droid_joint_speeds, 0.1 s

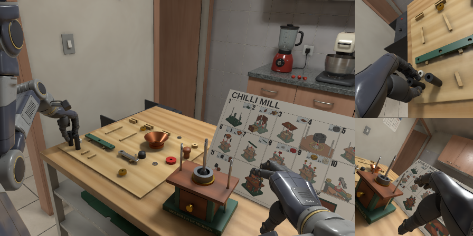R joints 37 51 -50 46 115 -81 -85, 580 -140 1034, 5 65 -75, 26 72 64, 96, tips 15 -12 123, 21 106 124, 4 106 125, -13 107 122, -28 104 102. L joints 78 -17 4 121 20 -72 -32, 188 467 927, 0 1 -100, -64 -77 -1, 12, tips 15 -31 125, 24 -56 126, 6 -59 126, -10 -40 66, -22 -39 60. Torso joints 703. Base. Camera 269 -473 1392, 31 86 -40, 94 -33 3

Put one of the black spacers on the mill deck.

[0.00, 0.00, 0.00, 0.00, 0.00, 0.00, 0.00, 0.00, 0.000, 0.000, 0.000, 0.000, 0.000, 0.000, 0.000, 0.000, 0.000, 0.000, 0.000, 0.000, 0.000, 0.000, 0.000, 0.00, 0.00, 0.00, 0.00, 0.00, 0.00, 0.00, 1.00, 0.007, -0.039, -0.008, 0.000, 0.000, 0.000, 0.000, 0.014, -0.002, 0.000, 0.000, 0.000, 0.000, 0.000, 0.000, 0.000, 0.000, 0.000, 0.00]
